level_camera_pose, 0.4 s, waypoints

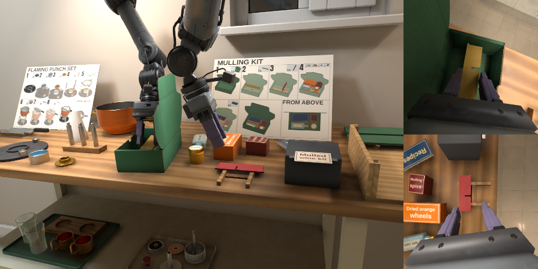R 29 236 710, 37 93 -7, -13 -2 -99, 50. L -178 278 846, -6 81 -58, -100 0 10, 40. Base. Camera 336, -2 30 95, 100 6 0
R507559427537593493487498401050 L455569461494581442400500510040 B500500500

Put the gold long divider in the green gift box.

R496548418528596504527496404042 L450555461493574433401486495034
